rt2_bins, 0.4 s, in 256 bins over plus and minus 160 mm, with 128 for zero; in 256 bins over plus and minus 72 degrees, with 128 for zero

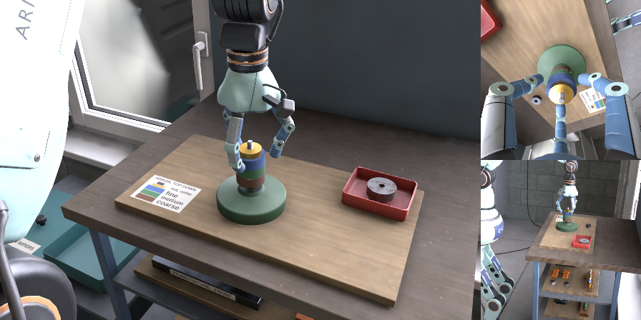R 455 37 121, 1 -1 -100, -52 86 -1, 63, tips 0 -39 147, 34 20 147, -34 20 147. Base. Camera -65 -233 494, 73 40 -55, 47 -88 -3

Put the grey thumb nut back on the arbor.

0 139 133 168 128 128 140 165 128 133 127 122 124 126 134 124 126 128 128 128
